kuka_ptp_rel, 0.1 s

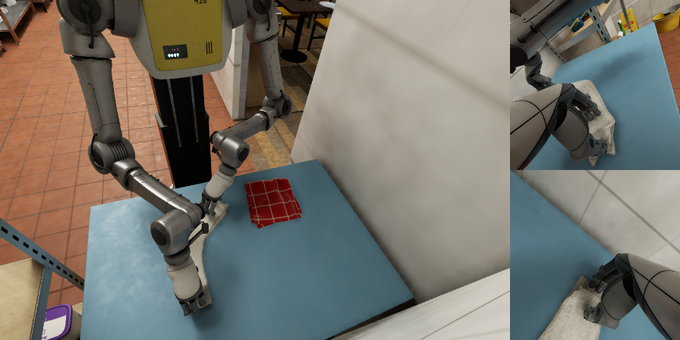R joints 17 13 -25 83 -2 -61 37, 654 -212 869, 0 -1 -100, 100 -8 0, 37, tips 14 23 134, 26 77 136, 7 76 136, -11 80 133. L joints 12 20 -64 110 13 -60 11, 392 -48 869, 0 0 -100, -49 87 0, 47, tips 13 -18 134, 27 -82 137, 7 -82 136, -12 -83 133. Torso joints 930. Base. Camera 872 -219 1642, -54 38 -75, 48 87 10

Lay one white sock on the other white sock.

R: PTP_REL {A1 0.04, A2 0.10, A3 0.09, A4 0.75, A5 0.16, A6 -0.74, A7 -0.15}
R: GRIP(49.5)
R: SET_index({index_x 0.0, index_y 1.1, index_z 0.2})
R: SET_middle({middle_x 0.0, middle_y 2.0, middle_z 0.1})
L: PTP_REL {A1 0.09, A2 0.04, A3 0.04, A4 0.47, A5 0.05, A6 -0.46, A7 0.11}
L: GRIP(61.8)
L: SET_middle({middle_x 0.0, middle_y -2.0, middle_z 0.0})
L: SET_ring({ring_x 0.0, ring_y -1.7, ring_z -0.1})
